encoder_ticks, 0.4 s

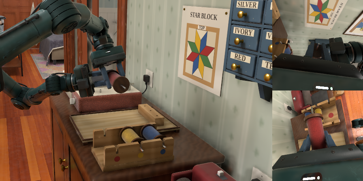R joints 123 3 -120 75 -74 97 -28, 519 -87 214, 17 -50 -85, -98 0 -20, 43. L joints 37 20 -57 118 -34 -47 -30, 519 -23 222, 89 -42 20, -22 1 98, 24. Torso joints 263. Base. Camera 175 -1074 500, 37 88 -28, 92 -38 4
3449,2078,688,2898,1207,3153,1735,43,2472,2279,1403,3395,1662,1515,1708,24,263,0,0,2048

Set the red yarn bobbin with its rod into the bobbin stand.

3464,2120,681,2934,1199,3149,1725,34,2474,2325,1407,3426,1677,1516,1724,24,262,0,0,2048
